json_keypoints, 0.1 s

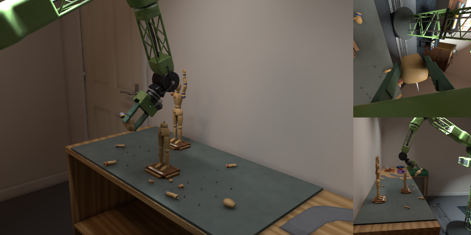R 663 232 1076, -71 -8 -70, -63 -38 68, 59. Base. Camera 256 -1016 1487, 43 86 -28, 90 -44 1
{"arm": {"points": [747.5, 241.6, 1160.7, 687.8, 246.7, 1049.4, 637.8, 216.9, 1103.0]}, "base": [0.0, 0.0, 0.000]}

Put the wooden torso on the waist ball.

{"arm": {"points": [746.5, 245.1, 1160.8, 684.0, 247.6, 1052.6, 640.0, 221.4, 1099.9]}, "base": [1.3, -5.9, -0.011]}
